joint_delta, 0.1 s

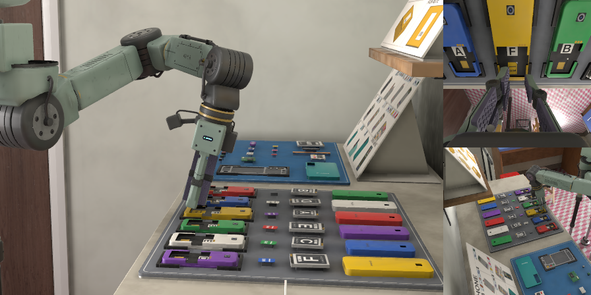R joints -59 107 82 126 -121 -94 -59, 542 -33 48, -25 3 -97, -14 -99 0, 25. Torso joints 588. Base. Camera 551 -1239 369, 3 98 -19, 100 -3 1

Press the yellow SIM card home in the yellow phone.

R543496537449448462510500 B500500500
